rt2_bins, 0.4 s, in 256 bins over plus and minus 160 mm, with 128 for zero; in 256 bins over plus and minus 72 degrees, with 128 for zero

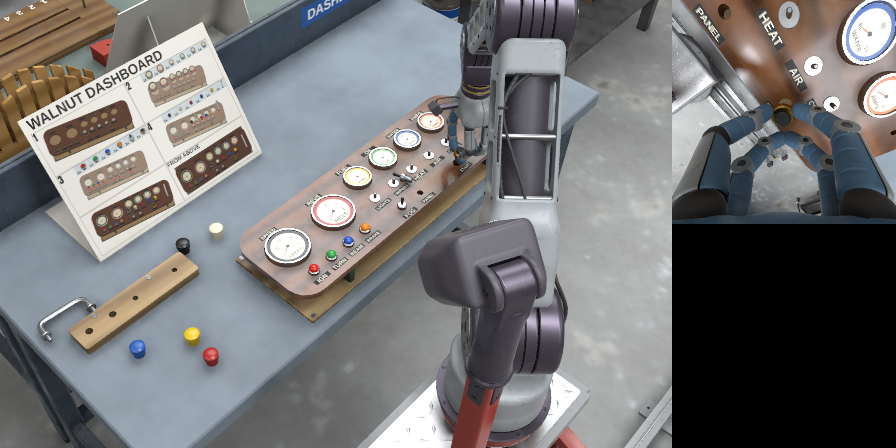R 628 -401 100, 0 0 -100, 86 -50 0, 19, tips 18 -19 146, 18 17 147, -18 6 146, -18 -4 146. Base. Camera 0 625 1184, 46 -48 -74, -72 -69 0

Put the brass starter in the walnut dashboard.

0 130 128 124 126 128 128 246 128 128 128 128 128 128 128 128 128 128 128 128 128 128 128
